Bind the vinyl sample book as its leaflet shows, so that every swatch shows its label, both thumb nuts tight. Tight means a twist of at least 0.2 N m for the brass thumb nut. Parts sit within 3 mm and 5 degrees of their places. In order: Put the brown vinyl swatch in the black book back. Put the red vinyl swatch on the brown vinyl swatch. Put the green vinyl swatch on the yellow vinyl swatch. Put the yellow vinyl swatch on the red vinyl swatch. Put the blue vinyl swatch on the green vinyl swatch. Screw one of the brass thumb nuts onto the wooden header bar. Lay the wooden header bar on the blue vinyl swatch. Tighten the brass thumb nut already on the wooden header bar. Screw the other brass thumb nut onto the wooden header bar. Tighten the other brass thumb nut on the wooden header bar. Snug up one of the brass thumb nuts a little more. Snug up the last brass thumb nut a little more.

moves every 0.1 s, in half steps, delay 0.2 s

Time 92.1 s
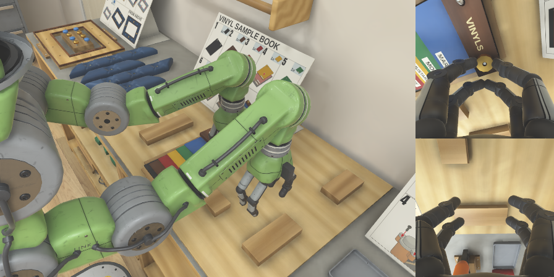C541 R533638360500600500580500561071t518457647i518543647m482543646r482457646e472603322 L516649410501600500599499515018t518516647i518482646m482494643r482506643e443605396

L485500505500586502500r500490495
L491498504500552502500
L494498503500520500500
hold
hold
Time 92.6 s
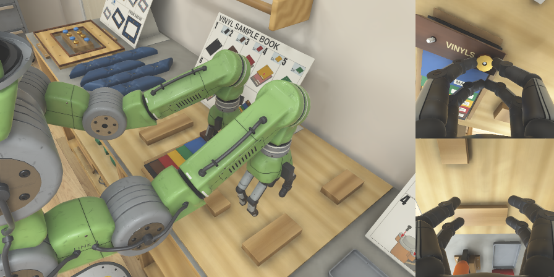C541 R533638360500600500580500561071t518457647i518543647m482543646r482457646e472603322 L513649410500600500584500446018t519516647i518482647m482494643r482506643e441609396

Lt499488496i500517494m500507497r500493497
Lt500496499i500506498m500503499r500497499
Lt500501500i500499500m500499500r500501500
L500500498500494500500t500501500i500499500m500499500r500501500
L504500497500466500500t500502500i500498500m500498500r500502500
L507500497500432500500i500498500m500498500r500502500
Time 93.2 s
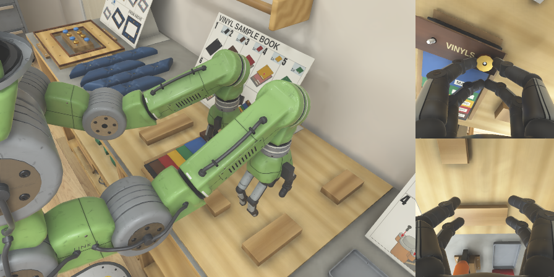C541 R533638360500600500580500561071t518457647i518543647m482543646r482457646e472603322 L513649411500600500584500446021t519518647i518481647m482493643r482507643e441609396

L512498498500406500500t500505500i500495500m500492501r500508501
L514498497500392500500t500505499i500495499m500488502r500512502
L515498501500388500500m500488502r500512502
L513498506500386498500i500499500m500491502r500509502
L512496510500386498500i500501500
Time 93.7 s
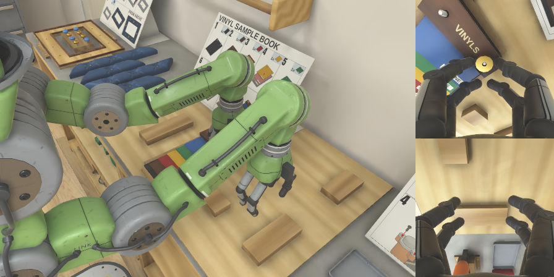C541 R533638360500600500580500561071t518457647i518543647m482543646r482457646e472603322 L516649410500600500599500515032t519523647i518476647m482484644r482516645e443604396

L510498512500386500500m500497501r500503501
L509496513500386500500i500501500m500498501
L505498515500384500500e505484507
L501498516500386500500r500501500e505490507
L499498516500386500500
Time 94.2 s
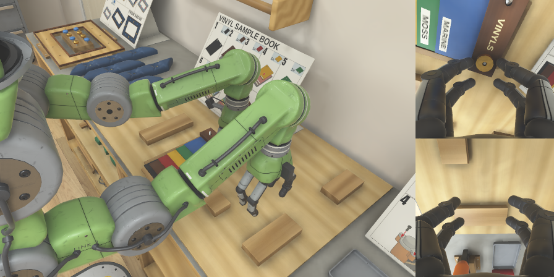C541 R533638360500600500580500561071t518457647i518543647m482543646r482457646e472603322 L520649413500600500539500592032t519524646i518476646m482477646r482523646e445598398

L493498518502386500500
L491498516502384500500
L489498514500384500500
L486498513500386500500
L481498510500386500500
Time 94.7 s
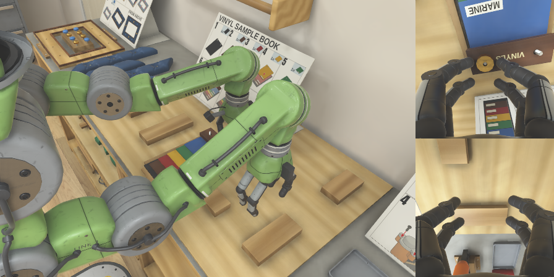C541 R533638360500600500580500561071t518457647i518543647m482543646r482457646e472603322 L519649417500600501441499580032t519524646i518476646m482476647r482524646e444595399

L481498506500384500500
L480498502500384500500
L480498500500386500500e485494499
L481498497500386500500
L482500493500386500500
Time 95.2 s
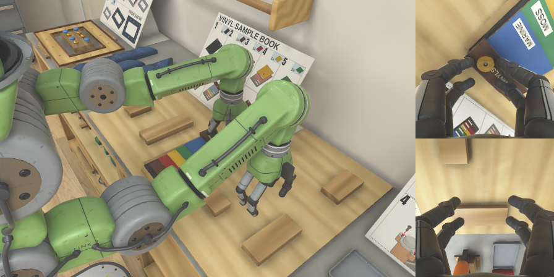C541 R533638360500600500580500561071t518457647i518543647m482543646r482457646e472603322 L515649419500600500400500491032t519524646i518476646m482476647r482524646e440591399

L484498489500386500500
L485498487500384500500e489498494
L489498484500384500500e493504493
L493500483500388500500e497506493
L497498484500398500500e499498494
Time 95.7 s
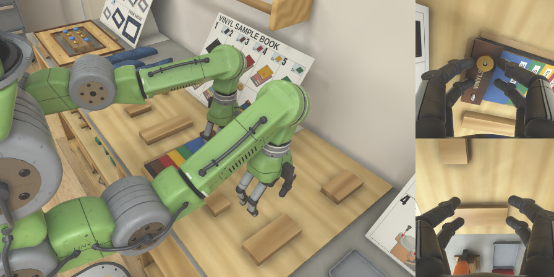C541 R533638360500600500580500561071t518457647i518543647m482543646r482457646e472603322 L512649416500600500457500410032t519524646i518476646m482476647r482524646e436590398

L499498486500412500500e501502496
L498498490500446500500e504504497
L497500496500480500500e502506500
hold
hold
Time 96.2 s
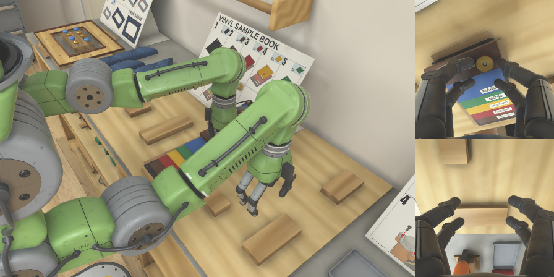C541 R533638360500600500580500561071t518457647i518543647m482543646r482457646e472603322 L511649413500600500525500403032t519524646i518476646m482476647r482524646e436591396

Lt500498500i500502500m500503500r500498500
Lt500492500i500508500m500509500r500492500
Lt500494500i500505500m500505500r500495500
Lt500493498i500511497m500511497r500489497
L496498501t500485494i500523490m500523490r500477490
L496498501500506500500t500476488i500535481m500534481r500467482
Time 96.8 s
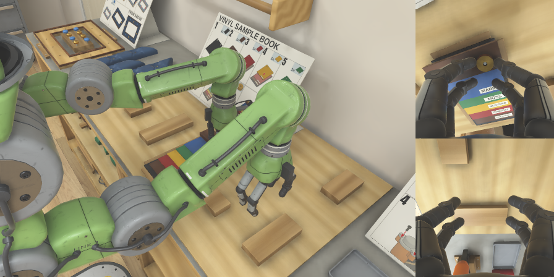C541 R533638360500600500580500561071t518457647i518543647m482543646r482457646e472603322 L511649413500600500527500404022t519519646i518481647m482482647r482519646e436591396

L497498505500534500500t500475488i500535481m500528483r500472484
L496498511500568500500t499474487i500536480
L499498515500594498500m500523486
L501498516500608498500r500477487
L505498515500614500500
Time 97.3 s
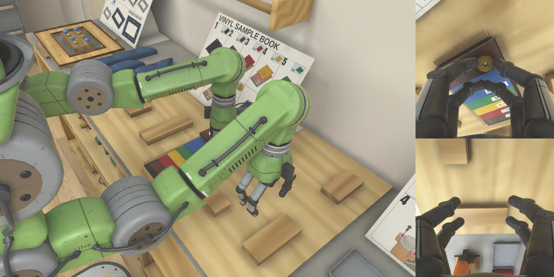C541 R533638360500600500580500561071t518457647i518543647m482543646r482457646e472603322 L511649414499600500503500400017t519517645i518484645m482495641r482505641e436592397

L507498515500616500500
L510498512500614500500
L512498508500614498500
L513498506500616498500t501475488i500535481m500523486r500478487
L515498503500616500500
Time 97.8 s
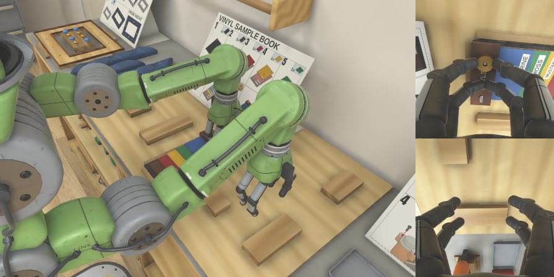C541 R533638360500600500580500561071t518457647i518543647m482543646r482457646e472603322 L514649418499600500412499452017t518517645i518484645m482495642r482505642e440595399

L516498499502616500500
L515498495500616498500
L513498491500616498500t499476489i500534482m500522487r500479488
L510498488500614500500
L508498486500614500500
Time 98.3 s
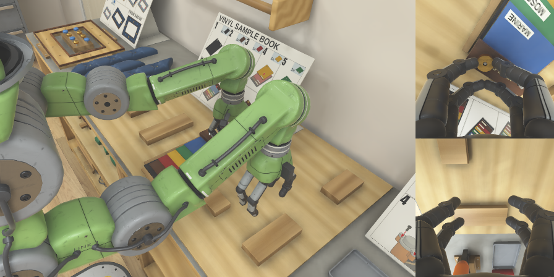C541 R533638360500600500580500561071t518457647i518543647m482543646r482457646e472603322 L518649418500600500414500551017t519517645i518483646m482495642r482505642e444597400

L505498485500616500500
L503498483500616498500
L499498482500616498500t500477489i500533482m500521488r500480488
L495498483500616500500t500478489i500533483m500520488r500481489
L493498483500616500500
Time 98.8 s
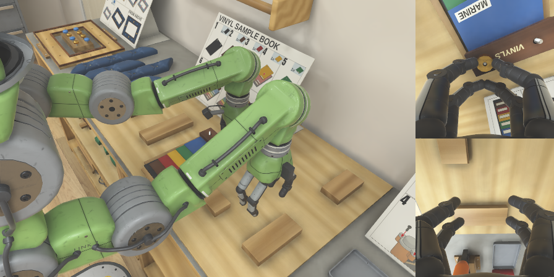C541 R533638360500600500580500561071t518457647i518543647m482543646r482457646e472603322 L520649415500600500499500600017t518517646i518483646m482495642r482505642e445600398

L489498484500614500500
L485498487500614500500
L482498489500616500500
L480498494500616500500
L479498498500616500500
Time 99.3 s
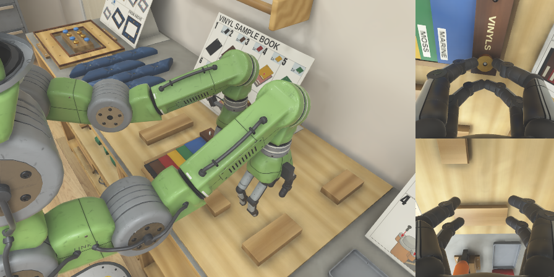C541 R533638360500600500580500561071t518457647i518543647m482543646r482457646e472603322 L518649411500600500585500552017t519517646i518483646m482495642r482505642e444605396

L480498500500612500500
L482498503500602500500
L485498505500588500500
L491498504500554500500
hold
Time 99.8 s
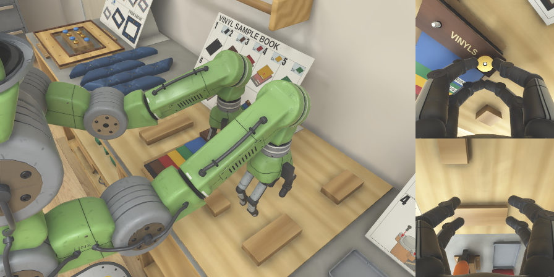C541 R533638360500600500580500561071t518457647i518543647m482543646r482457646e472603322 L514649410500600500594500466017t519517646i518483646m482495642r482505642e441609396

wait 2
Lt500488496i500517493m500511495r500490495
Lt500501500i500501500m500501500r500499500
Li500499500m500499500r500501500
L498498498500494500500t500501500i500499500m500499500r500501500
L502500498500464500500t500501500i500499500m500498500r500501500
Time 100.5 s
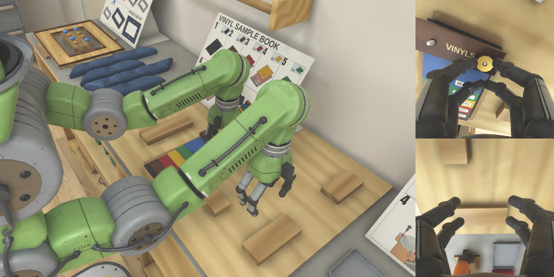C541 R533638360500600500580500561071t518457647i518543647m482543646r482457646e472603322 L513649411500600500583500445020t519518646i518482646m482494643r482506642e441610396

L507500497500428500500t500502500i500498500m500498500r500502500
L511498496500400500500t500506500i500495500m500489502r500511502
L516496497500384500500t500507500m500487503r500513503
L516498501500378500500t500504500i500497500m500488503r500512503
L516498507500378500500t500499500m500492502r500508502
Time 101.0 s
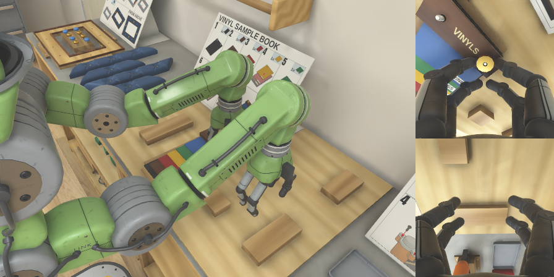C541 R533638360500600500580500561071t518457647i518543647m482543646r482457646e472603322 L516649410500600500600500507031t519524646i518477646m482485644r482515644e443606396

L512498512502378500500t500498500
L510498512502376500500r500503501
L507498515500376498500e508484509
L503498518500378498500m500499500e508488509
L499498518500378500500
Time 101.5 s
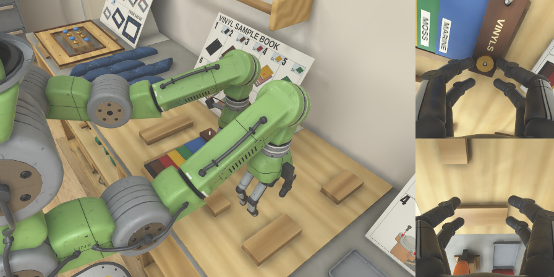C541 R533638360500600500580500561071t518457647i518543647m482543646r482457646e472603322 L520649413500600500539500592032t519524646i518476646m482477646r482523646e445600397

L495498517500378500500
L491498518500376500500
L487498517500376500500
L484498513500378500500
L481500510500378500500
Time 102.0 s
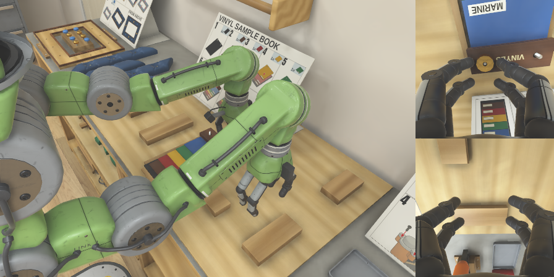C541 R533638360500600500580500561071t518457647i518543647m482543646r482457646e472603322 L519649417500600500444500583032t519524646i518476646m482476646r482523647e445596399

L481498506500376500500
L478498504500376500500e484494499
L479498498500378500500
L480498494500378500500
L482498489500378500500
